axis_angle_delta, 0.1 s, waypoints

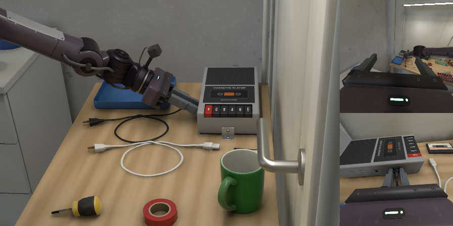R 510 -715 836, -1 -86 -50, -100 0 0, 18. L 421 47 1239, 39 -92 -7, -92 -39 -3, 110. Camera -554 -837 1427, 86 15 -49, 13 -99 -7

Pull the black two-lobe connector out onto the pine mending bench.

right position: 0.1 0.4 -0.2; rotation: 0.11 -0.99 -0.12 0.1; gripper: 0.8
left position: 0.0 -0.2 0.0; rotation: -0.38 -0.92 -0.07 0.1
